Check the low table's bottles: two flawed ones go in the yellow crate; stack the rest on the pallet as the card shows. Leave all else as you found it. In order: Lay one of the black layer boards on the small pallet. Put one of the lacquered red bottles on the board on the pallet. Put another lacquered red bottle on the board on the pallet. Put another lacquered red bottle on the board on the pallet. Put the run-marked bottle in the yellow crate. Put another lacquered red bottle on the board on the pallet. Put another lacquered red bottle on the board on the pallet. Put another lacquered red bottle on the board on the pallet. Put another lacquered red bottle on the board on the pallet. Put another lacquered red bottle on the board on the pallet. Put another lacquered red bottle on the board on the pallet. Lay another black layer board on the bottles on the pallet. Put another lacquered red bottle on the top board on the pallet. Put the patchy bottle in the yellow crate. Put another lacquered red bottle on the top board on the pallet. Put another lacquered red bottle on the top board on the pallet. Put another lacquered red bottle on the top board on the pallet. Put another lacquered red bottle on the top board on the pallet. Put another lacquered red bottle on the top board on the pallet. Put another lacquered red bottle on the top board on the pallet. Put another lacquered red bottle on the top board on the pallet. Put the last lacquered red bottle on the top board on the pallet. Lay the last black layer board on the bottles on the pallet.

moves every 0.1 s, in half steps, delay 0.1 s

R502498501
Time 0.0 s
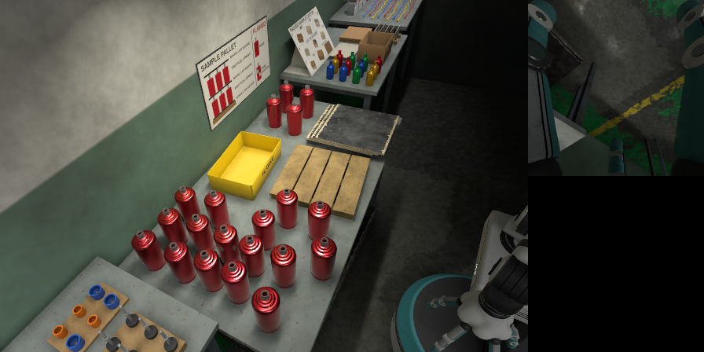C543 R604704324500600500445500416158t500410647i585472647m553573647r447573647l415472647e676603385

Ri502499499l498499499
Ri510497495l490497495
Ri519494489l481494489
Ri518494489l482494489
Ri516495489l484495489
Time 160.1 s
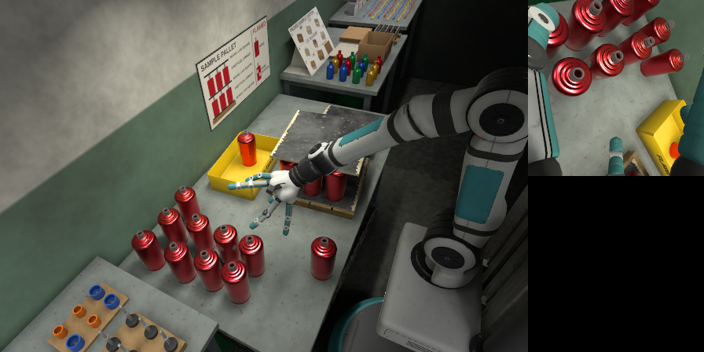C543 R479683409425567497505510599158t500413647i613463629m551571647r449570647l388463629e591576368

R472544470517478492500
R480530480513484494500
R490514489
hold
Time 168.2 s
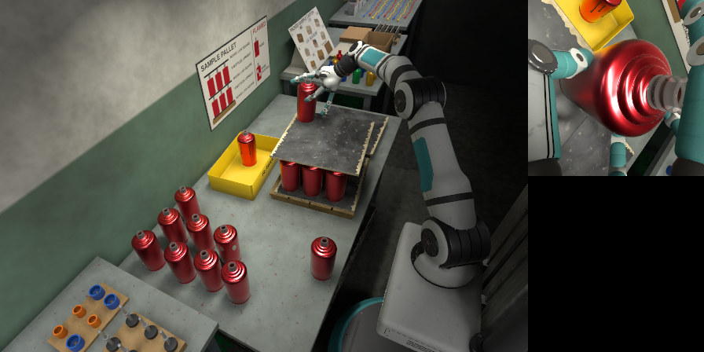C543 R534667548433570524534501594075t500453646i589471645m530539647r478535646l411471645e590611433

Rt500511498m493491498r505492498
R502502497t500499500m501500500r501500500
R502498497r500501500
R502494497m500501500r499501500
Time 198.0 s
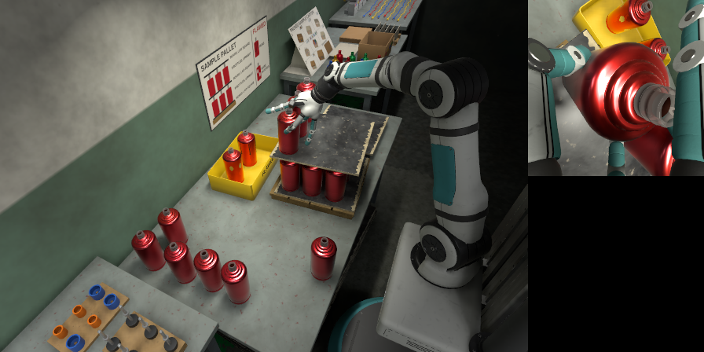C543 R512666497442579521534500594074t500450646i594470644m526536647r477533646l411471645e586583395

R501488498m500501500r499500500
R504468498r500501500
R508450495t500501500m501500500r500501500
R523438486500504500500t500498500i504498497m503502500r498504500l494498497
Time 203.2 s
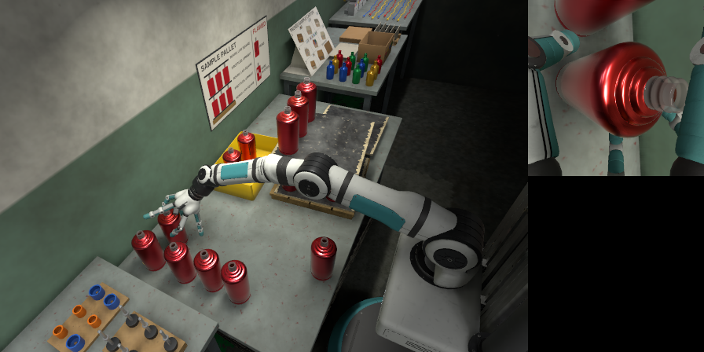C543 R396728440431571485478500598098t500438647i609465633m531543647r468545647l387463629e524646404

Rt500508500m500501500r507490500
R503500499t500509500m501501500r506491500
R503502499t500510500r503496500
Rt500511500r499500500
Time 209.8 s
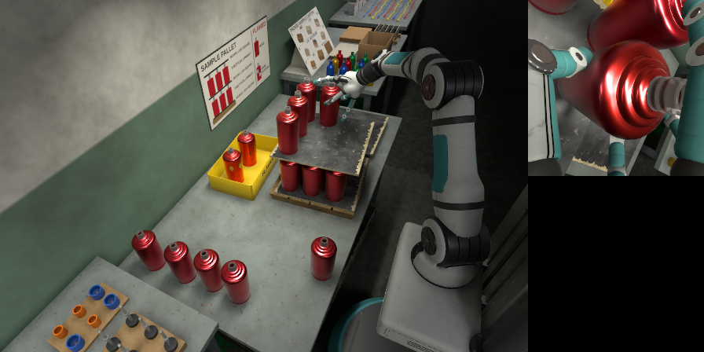C543 R556667538443571541559501581078t500450646i589471645m530539647r476534646l406470644e597593415

Rm500501500r499501500
R502490497m500501500
R500472496t500501500m500501500r499501500
R500452496t500499500m501502500r499502500
R504432493t500495500i507498497m504504500r495506500l495498497
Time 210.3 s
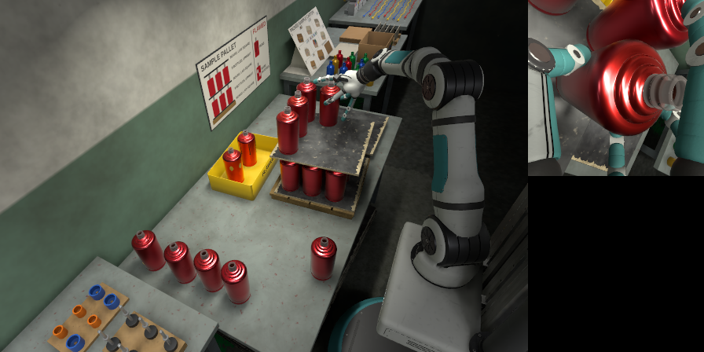C543 R556664538443571541559501581082t500449647i589471645m530542647r475536647l406470644e597592414

R508418491500498500500t500490500i515495491m506507500r491511500l490497493
R512408484500496500500t500488500i516495490m506509500r490512500l486495490
R512406474502494501500t500489500i513496491m506509500r490512500l488496490
R501426458502492501500t500490500i510497492m506509500r492511500l491497492
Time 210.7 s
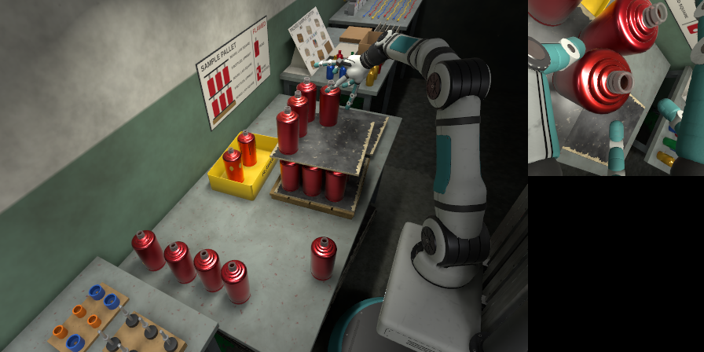C543 R558646536442571540557500582104t500438647i603467637m536549647r467546647l395466636e598588408

R484456440501490503500t500490500i507497494m507509500r492510500
R466490424501488503500t500489500i505498496m507509500r493510500l493498494
R455512414502488501500t500488500i503499497m507510500r493510500
R449522408501488503500t500488500m507510500r493510500
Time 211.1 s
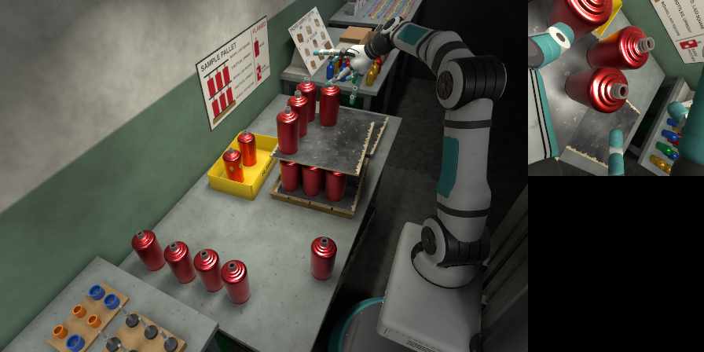C543 R551640520437569536550500587135t500423647i613463629m545561647r456560647l390464632e598582397

R449524408501488503500t500490500m507510500r493509500l497499497
R449524408501488503500t500493500i503499497m506508499r494508499
R449524408501488503500t500495500i504499496m503504500
R449526408501488503500t500498500i504499496
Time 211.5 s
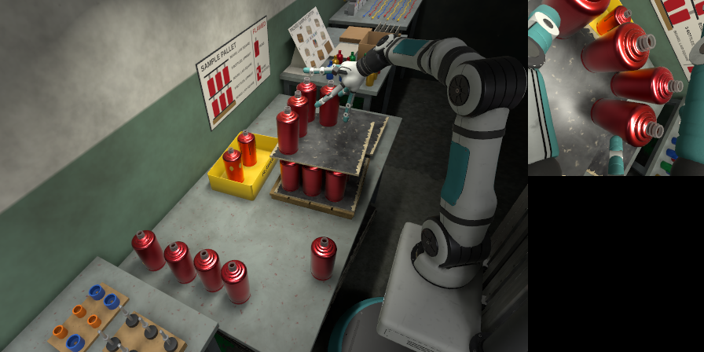C543 R541645502434568532543500590158t500412647i610464632m552572647r449570647l388464630e597578383

R449526408499488502500i504499496r499501500
R449524408499488502500t500501500m499499500
R451524410501488503500i504499496
R450524411501488503500i504499496
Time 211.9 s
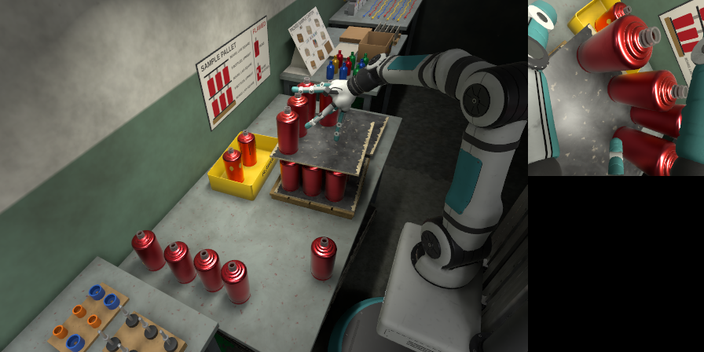C543 R530651482430566527536500593158t500412647i611464631m552572647r448572646l389464631e598576371

R450524411501486503500
R448526410501486503500
R447528412499488502500
R446528414499486502500
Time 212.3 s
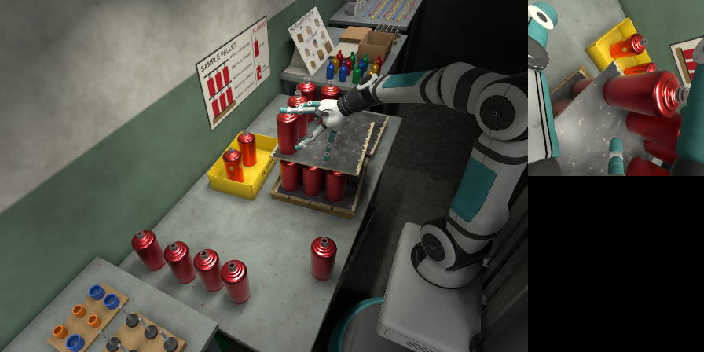C543 R518656463427565521527500596158t500412647i611464631m552571647r448571646l389464631e600575363

R447528416499486502500
R445530418499486502500
R443530419501484503500
R441532418501484503500
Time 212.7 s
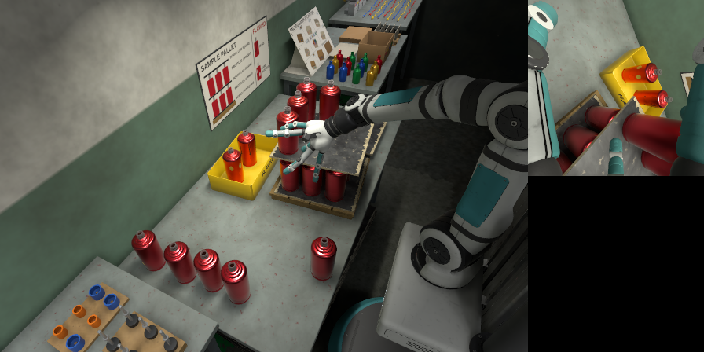C543 R506663444425564513517500599158t500412647i611464631m552571647r448571646l389464631e602575360

R444532417499484502500
R444532417499486502500
R443530419499486502500
R443532419499484502500
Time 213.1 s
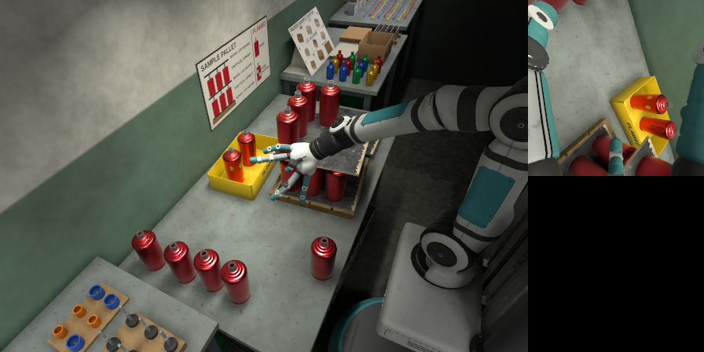C543 R491671423423564504505500600158t500412647i611464631m552571647r448571646l389464631e601575362

R442532420499484502500
R442532420499484502500
R443530419501486503500
R443530419500486504500
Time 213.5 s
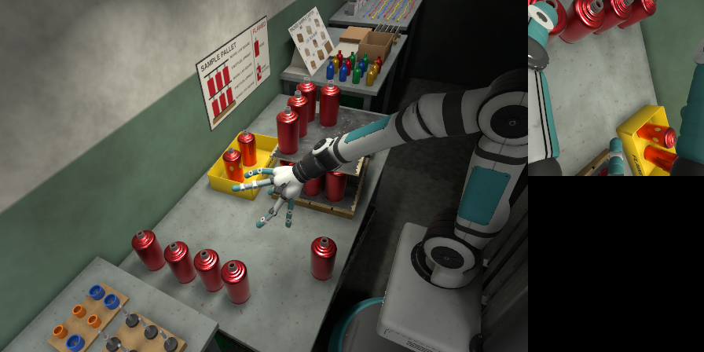C543 R480678407423563496495500600158t500412647i611464631m552571647r448571646l389464631e595576366

R443530419498484503500
R442530420499484502500
R443528421499486502500
R454522435499488502500
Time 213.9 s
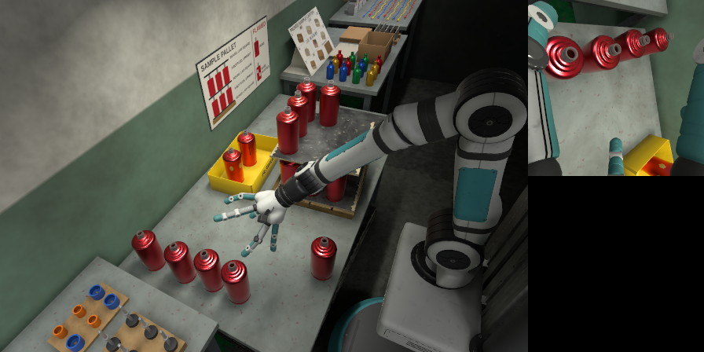C543 R467685389423562488484500599158t500412647i611464631m552571647r448571646l389464631e584577369

R467516455499490502500
R483508478
hold
hold
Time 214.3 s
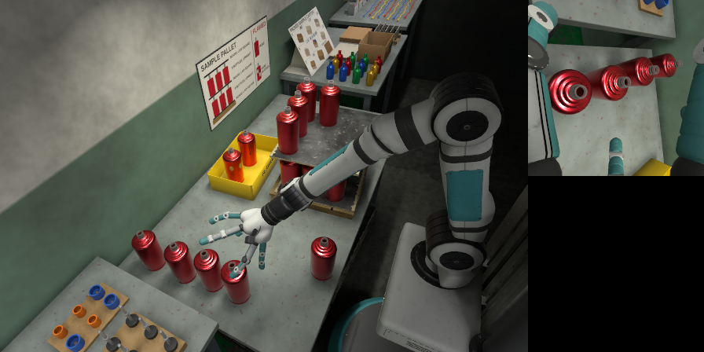C543 R461688380423562484479500598158t500412647i611464631m552571647r448571646l389464631e579578369

hold
R502524501t500501500i502499498m500499500r501499500
R502552504501498503500t500505500m498496500r503496500
R503578507t500508500m496494500r505493500
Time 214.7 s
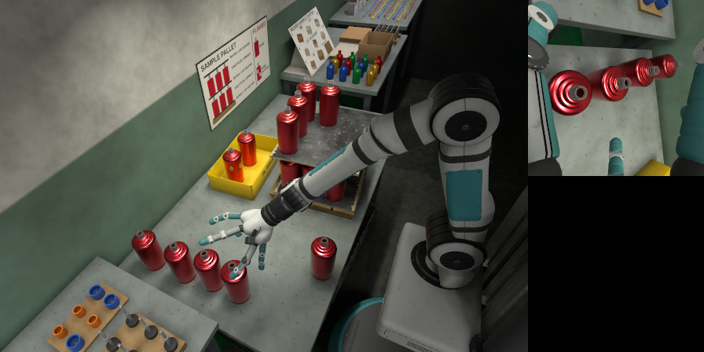C543 R461692380423562483479500598158t500412647i611464631m551571647r448571647l389464631e574580371

R505590508t500510500m494492500r506492500
R506594506500500500500t500509500m494492500r506491500
R506592506t500507500m494492500r507491500
R504584505t500506500m494492500r507491500
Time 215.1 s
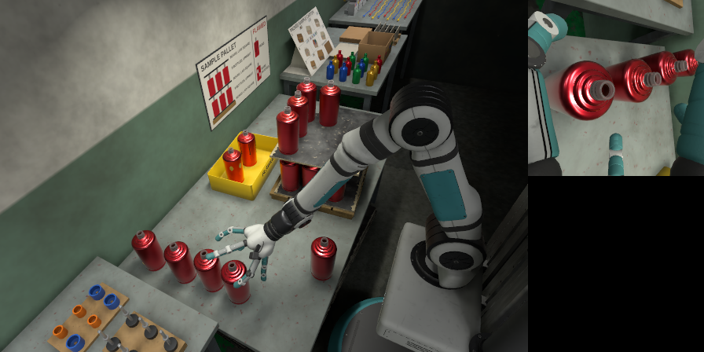C543 R461711381423561483478500598135t500424647i612464630m545561647r456561647l389464631e558587377

R503574502t500505500m494492500r507491500
R503556499t500506500m494492500r507491500
R503540499t500507500m494492500r507491500
R503522499t500508500m494491500r507490500
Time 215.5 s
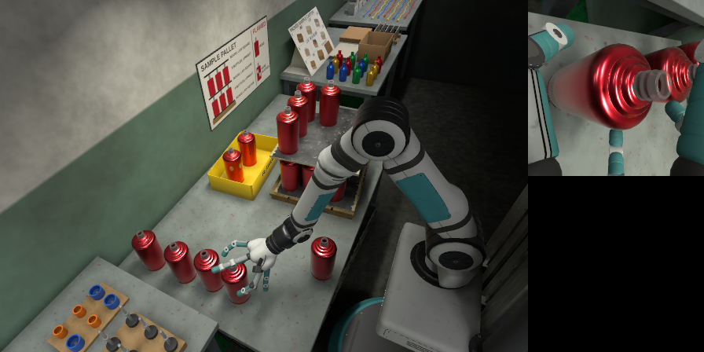C543 R461727382423561483478500598111t500432647i612464630m537551647r465549647l389464631e547595380

Rt500508500m493491500r507490500
R502500501t500508500m493491500r507490500
Rt500508500m493491500r507490500
R503500499t500508500m493491500r506491500
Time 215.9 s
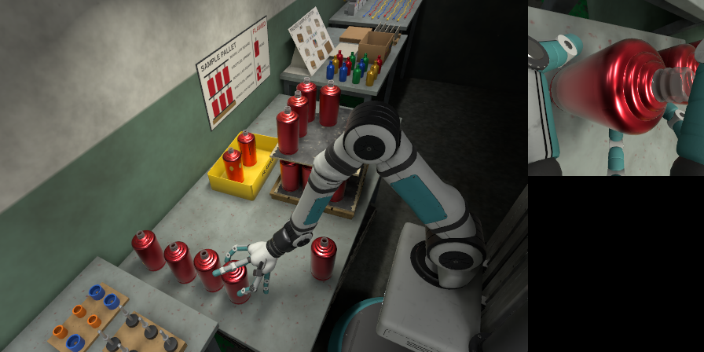C543 R461729382423561483478500598090t500441647i612464630m530542647r472539647l389464631e546596381

R503500499t500509500m500500499r500499500
R503500499t500510499
R503500499t500506498i500500499m495493498r504494498l499499499
Rt500516495i498500502m487479494r513482493l501500501
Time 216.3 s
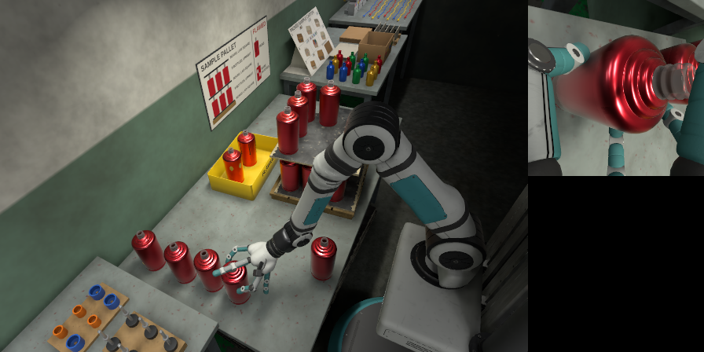C543 R461729382423561483478500598082t500449647i612464630m529542647r473537647l389464631e546596381

Rt500528490i495501504m480470488r519473487l504501504
Rt500533488i494502505m479471487r520473487l507502506
Ri493502505m480473488r519475488l507502506
R502494501i494502505l506502505
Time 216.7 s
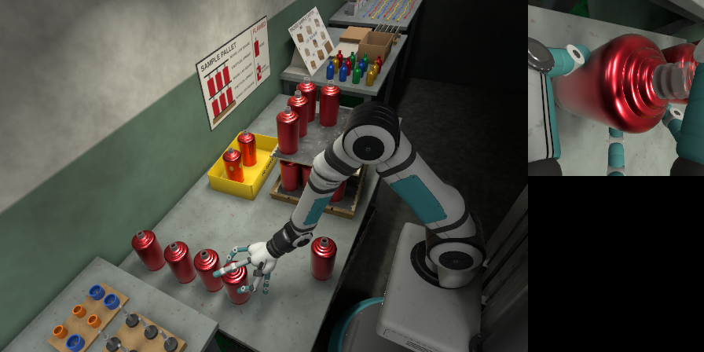C543 R462729382423561483478500598077t500449646i606465635m527538646r476534646l393465635e546596381

R502472504i494502504l505502504
R508446510i494502504l504502503
R527428524
R548422540i495502503m484472488r517478488
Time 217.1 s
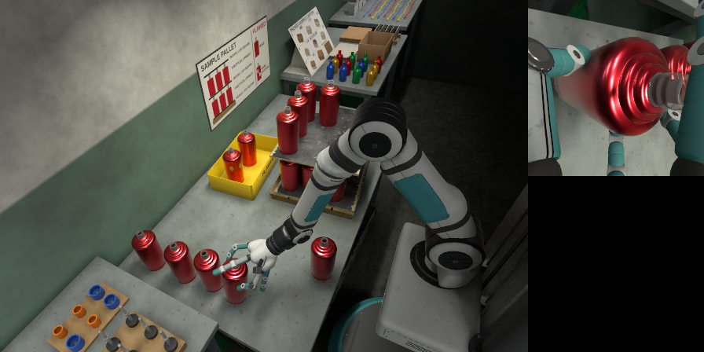C543 R463722383423561483478500598074t500449646i598468641m525538646r477532646l399467639e554590380

R561422553l502500501
R563424557500498500500
R565426558i497501502m484471488l503501502
R567426559
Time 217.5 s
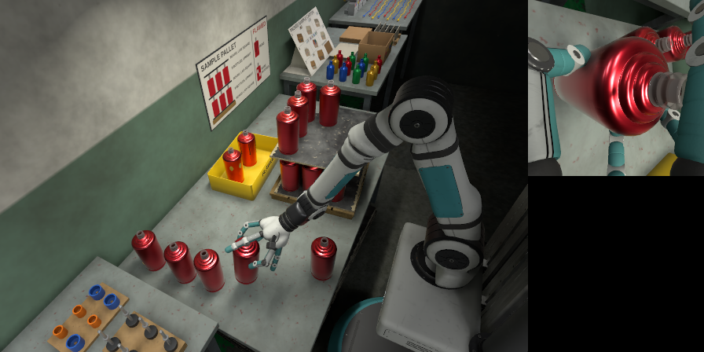C543 R475706394423562482477500597074t500449646i595469643m525538646r478532646l402468641e574581378

R567426559499498502500
R567428559
R565430562500502500500
R565432565500506500500
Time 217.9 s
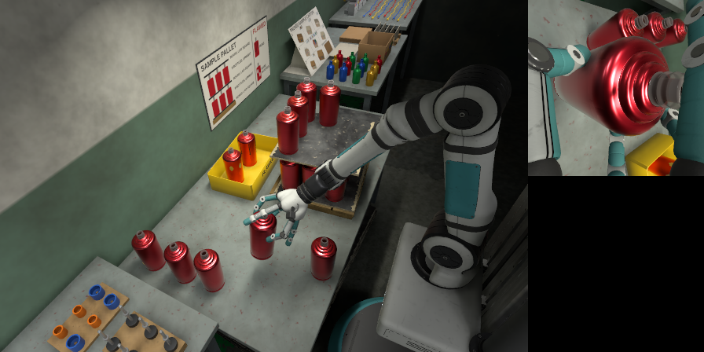C543 R491689408423561482477500597074t500449646i593470644m526538646r478532646l403469642e590576372

R565436570500510500500i501500499m485471488r516478489
R562442575500514500500
R558446580499520502500
R558452584499524502500i498500501m485471488
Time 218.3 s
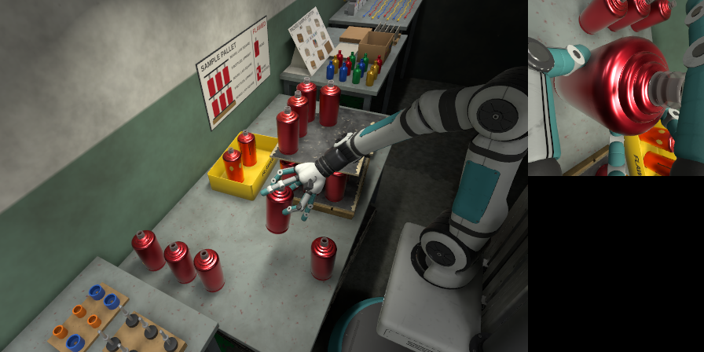C543 R505677424422561490487500599074t500449646i593470643m526538646r478532646l403469642e599575365

R556456588500528500500
R554458591500532500500
R554460591500534500500
R555462592500534500500
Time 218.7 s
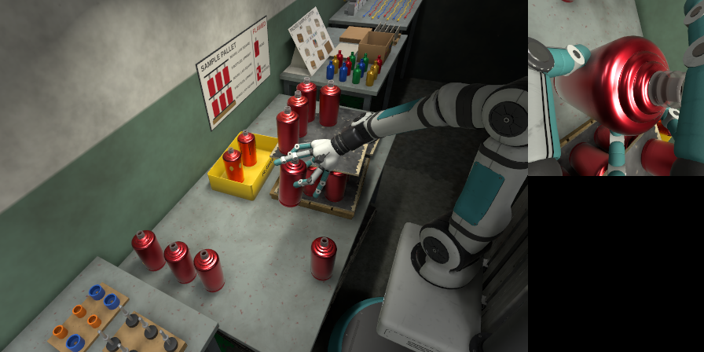C543 R515670441421561505506500600074t500449646i591470645m526538646r478532646l403469642e601575361

R554460591500532500500
R554460591500532500500
R554462591502534501500m485470488r515478489
R553460593501534503500
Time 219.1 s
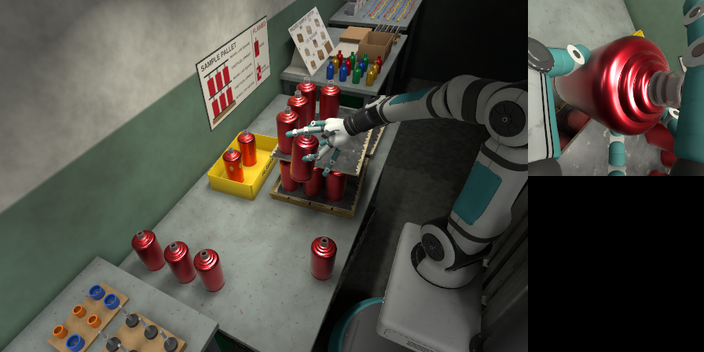C543 R528661463425562526533500595074t500449646i591470645m526537646r478532646l403469642e601575361

R551460592500534500500
R552462590500534500500
R552462590502534501500
R552460590502534501500
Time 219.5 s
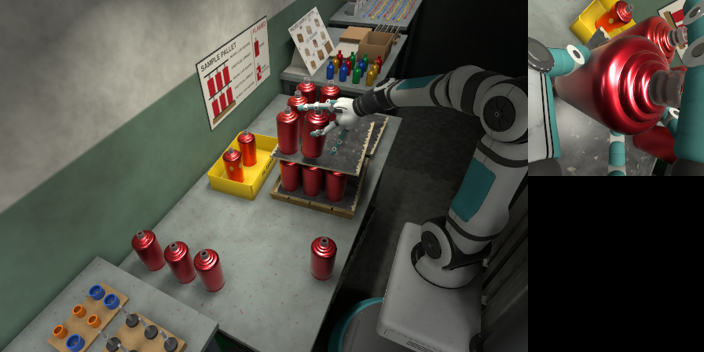C543 R538655481433562541552501585074t500449646i591470645m527537647r479532646l403469642e600575365

R550462589500532500500
R548468585500530500500
R531490570502528501500
R514518552502524501500
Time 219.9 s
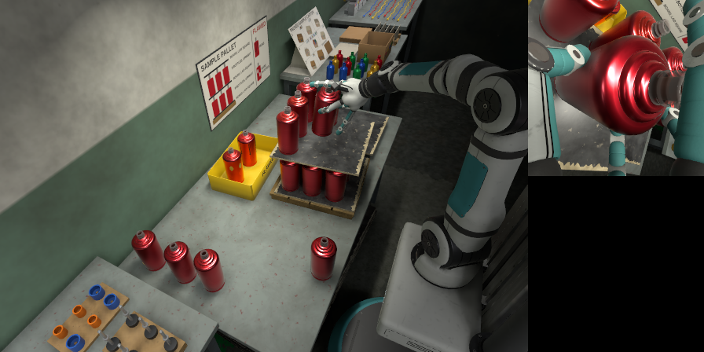C543 R548648500444562555570501571074t500449646i591470645m527537647r479532646l403469642e599576372

R493548533500516500500m485470487r513477489
R482564521500510500500
R478562519502506501500
R483552523
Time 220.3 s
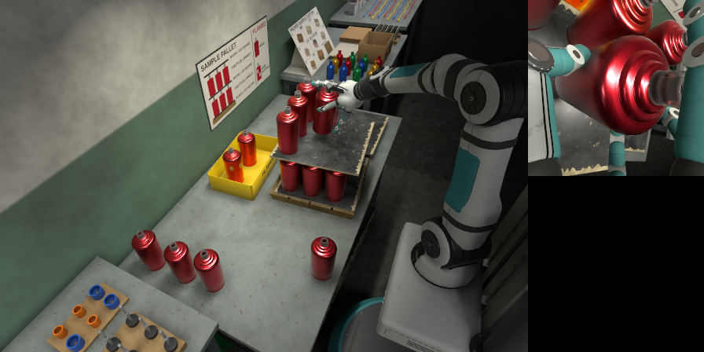C543 R547659508450562561578501563074t500449646i591470645m527537646r479532646l403469642e596577381

R491540518
R497528508
R500512500
Rt500534488r512478490
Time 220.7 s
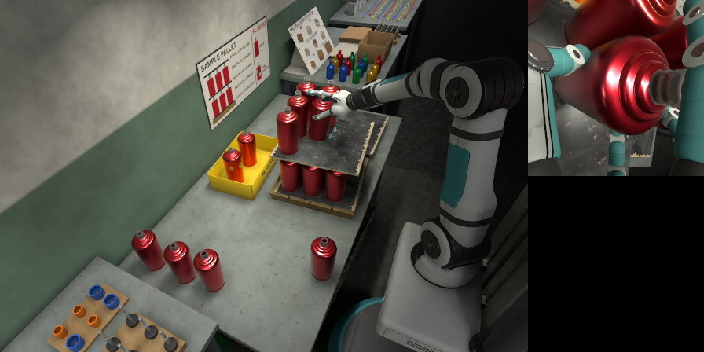C543 R544667512450561562578501562074t500448646i591470645m528537647r479532645l403469642e595579387

hold
R501504498
R501506498t500526493m487478492r508483494
R501504498t500509498m496492498r503494498
R501502498t500499500m500500501r500501500
R501500498m500501500
R501494498m500501500r499501500
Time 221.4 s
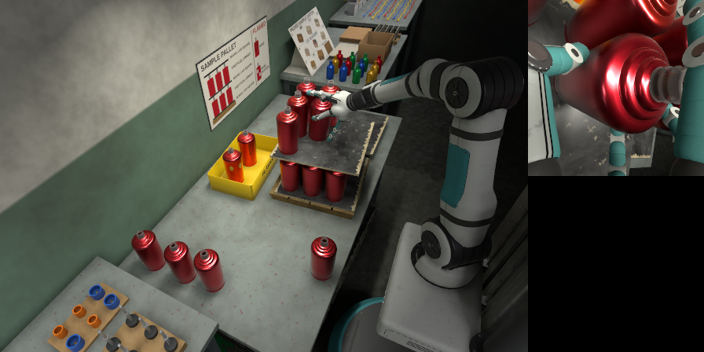C543 R544667512450561562578501562077t500446646i591470645m529537647r480532645l403469642e595579387

R502474497t500499500
R504452493t500497500m502501499r497503500
R513436480501498498500t500493500i507498496m506506499r494507500l495498496
R525432461501494498500t500491500i513496492m507509499r489513501l491497494
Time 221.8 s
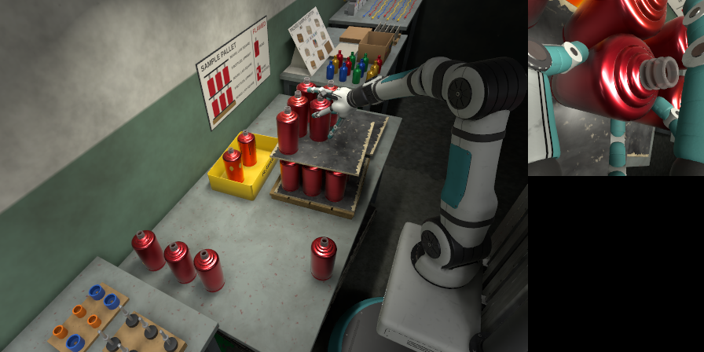C543 R545661511450561561578501563081t500445646i591470645m530539647r478534645l403469642e596577381

R529438440498490499500t500489500i513496492m507511500r487515501l491497493
R524454425498488499500t500489501i512496492m506510501r488515501l490497492
R494480420498484499500t500489500i509497493m506510500r490512500l492497493
R462504421498480499500t500489500m506509500r491511500l493498494
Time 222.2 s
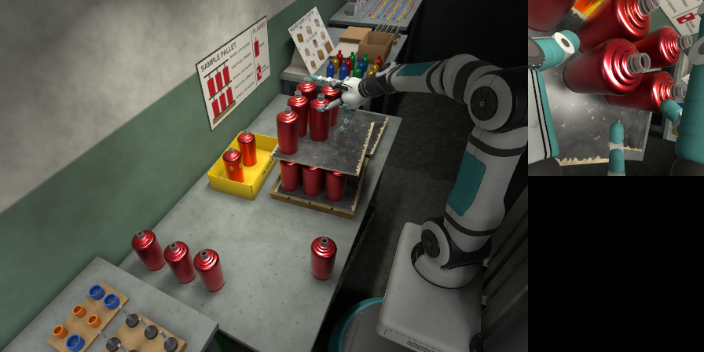C543 R549649495445562557572500570117t500430647i607465635m539552647r463552647l391465633e600575366

R440520424498478499500t500489500m506509500r492510500
R428526426498476499500t500490501i504499496m507510500r493510500
R424530426497476498500t500491501m507510500r493509500
R426530427497476498500t500493501i503499497m506508500r494508500
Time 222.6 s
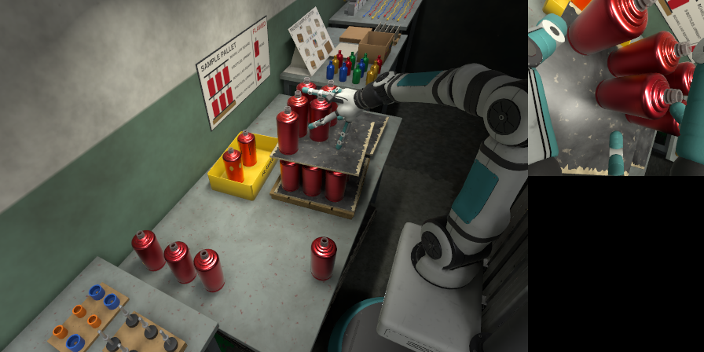C543 R534654478438563546559500581145t500417647i610464632m547564647r454564647l388464630e601575360

R426528427498476499500t500493500i504499496
R426528427498478499500t500498499i504499496
R427528428498478499500t500501499
R426528429498476499500
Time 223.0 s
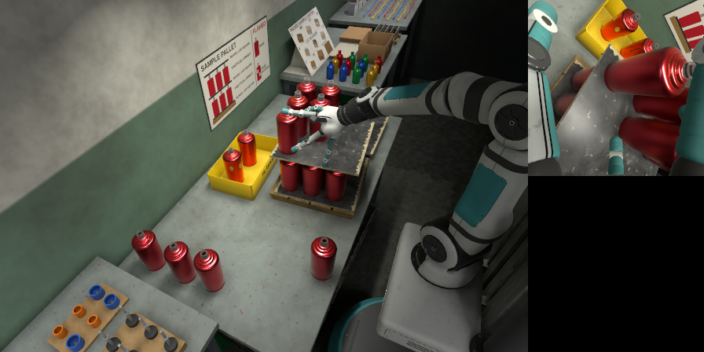C543 R519660464433564536547500588157t500412647i610464631m550569647r450569647l388464630e602575359

R424530430498476499500t500502500
R424530430498476499500
R424530430497476498500
R424530433498476496500
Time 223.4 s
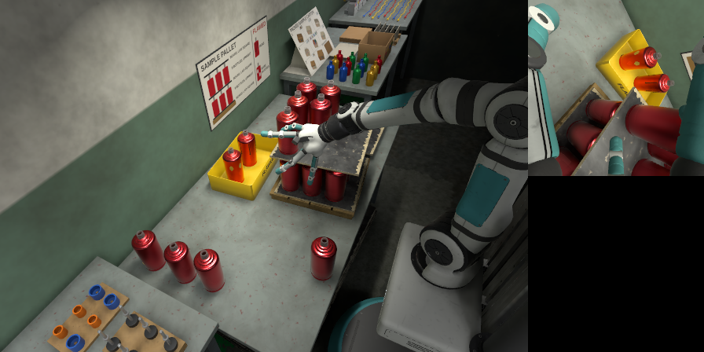C543 R500668446428566522529500596155t500414647i610464631m550569647r450569647l388464630e600575363

R423530435499476494500
R421528433499476494500
R421530433498476496500
R420530435499474494500
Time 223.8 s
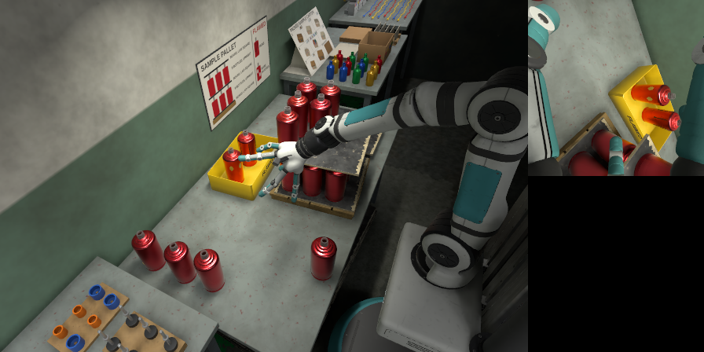C543 R483675431429570509512500599155t500414647i610464631m550569647r450569647l388464630e592576370

R422530436499474494500
R422530436499476494500
R420530435499476494500
R420530435500476493500
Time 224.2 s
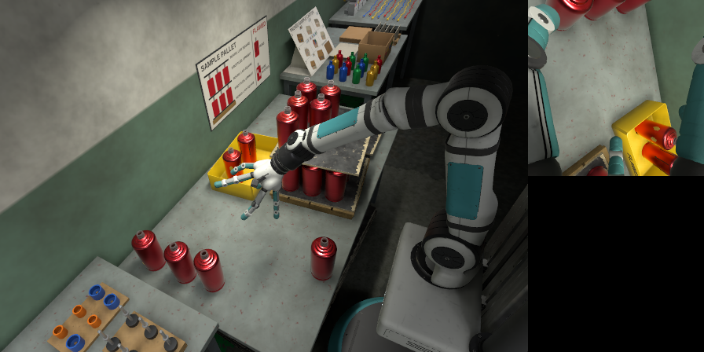C543 R468681418432573497495500600155t500414647i610464631m550569647r450569647l388464630e580579375

R420530435500476493500
R421530433500476496500
R423530435500476496500
R425528438500476496500
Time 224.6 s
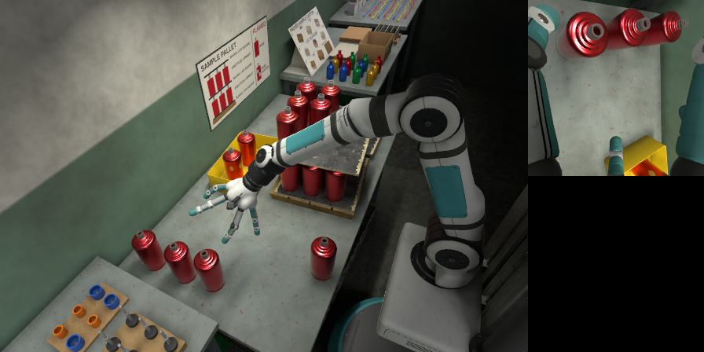C543 R450688403437577486477500597155t500414647i610464631m550569647r450569647l388464630e565584378

R440522450502480497500
R459514464501486498500
R480504483
R495500497
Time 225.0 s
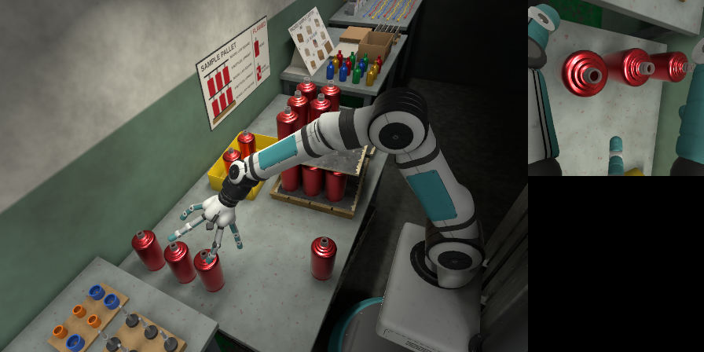C543 R438693393442579479465500594155t500414647i610464631m550569647r450569647l388464630e555589378

R502498501
R503498502500500500500
hold
hold
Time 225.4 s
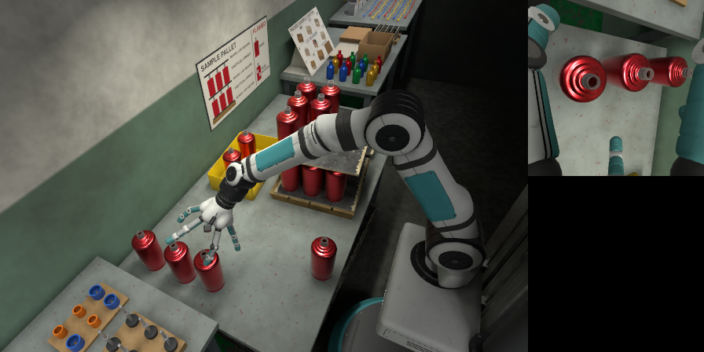C543 R437693393442579478465500594155t500414647i610464631m550569647r450569647l388464630e555589378

R502528501t500502500i502499498m499499500r501499500
R502560501t500505500m497497500r503496500
R502586501t500508500m495494500r505494500
R502596501500502500500t500510500m494492500r506492500
